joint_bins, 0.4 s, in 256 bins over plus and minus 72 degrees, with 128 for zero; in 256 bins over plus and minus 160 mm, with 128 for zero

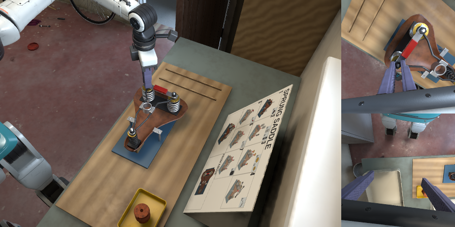R joints 130 14 -91 94 -51 96 -98, 342 -7 389, 0 0 -100, 0 100 0, 128. L joints 64 104 -67 102 95 -86 -127, 303 566 162, 0 0 -100, 80 -60 0, 14. Torso joints 386. Base. Camera 746 100 870, -34 47 -81, 79 61 2

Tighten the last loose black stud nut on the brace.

128 128 128 128 128 128 128 255 128 128 128 128 128 128 127 59 128 128 128 128
